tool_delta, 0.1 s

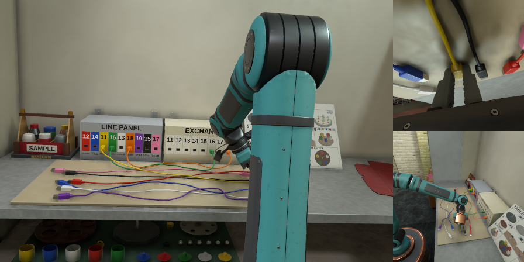R 232 353 1047, 57 82 -4, 8 0 100, 14. Camera 381, 1 19 98, 100 -6 0

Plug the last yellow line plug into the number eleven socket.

R498501491497500496486
